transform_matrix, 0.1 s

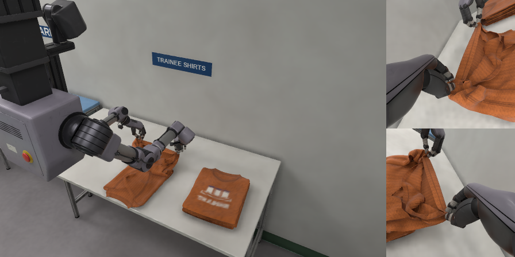R 655 -147 918, 5 6 -100, 66 75 8, 0, tips 15 41 123, 21 56 125, 5 57 125, -11 51 122, -29 52 110. L 648 135 919, 6 -5 -100, -73 68 -8, 0, tips 16 -47 121, 22 -59 126, 5 -57 126, -11 -50 122, -29 -52 109. Base. Camera -437 -856 1900, 74 41 -53, 50 -87 2
right matrix: -0.751 0.658 0.051 0.655 0.660 0.749 0.060 -0.147 0.001 0.078 -0.997 0.918; gripper: 0.000; thumb: 0.015 0.041 0.123; index: 0.021 0.056 0.125; middle: 0.005 0.057 0.125; ring: -0.011 0.051 0.122; little: -0.029 0.052 0.110
left matrix: -0.685 -0.726 0.060 0.648 -0.729 0.683 -0.055 0.135 -0.001 -0.082 -0.997 0.919; gripper: 0.000; thumb: 0.016 -0.047 0.121; index: 0.022 -0.059 0.126; middle: 0.005 -0.057 0.126; ring: -0.011 -0.050 0.122; little: -0.029 -0.052 0.109
base: 0.000 0.000 0.000

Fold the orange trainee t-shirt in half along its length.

right matrix: -0.751 0.659 0.051 0.653 0.661 0.748 0.059 -0.147 0.001 0.078 -0.997 0.918; thumb: 0.019 0.067 0.111; index: 0.020 0.040 0.119; middle: 0.005 0.048 0.121
left matrix: -0.685 -0.726 0.061 0.646 -0.729 0.683 -0.055 0.135 -0.002 -0.082 -0.997 0.918; thumb: 0.018 -0.067 0.111; index: 0.020 -0.040 0.118; middle: 0.005 -0.048 0.121; ring: -0.011 -0.051 0.122
base: -0.001 0.000 0.000
